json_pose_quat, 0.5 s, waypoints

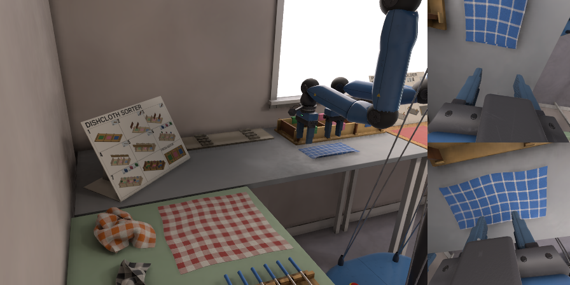R 393 125 87, 0 1 -100, 0 -100 -1, 48. L 372 292 97, 0 0 -100, -100 0 0, 61. Base. Camera -765 1124 629, 87 -32 -38, -34 -94 0
{"right": {"position": [0.393, 0.125, 0.087], "rotation": [0.003, -1.000, -0.001, 0.002], "gripper": 0.048}, "left": {"position": [0.372, 0.292, 0.097], "rotation": [0.001, -0.706, 0.708, 0.001], "gripper": 0.061}, "base": [0.000, 0.000, 0.000]}

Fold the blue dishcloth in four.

{"right": {"position": [0.401, 0.124, 0.043]}, "left": {"position": [0.372, 0.293, 0.097], "rotation": [0.001, -0.706, 0.708, 0.000]}}
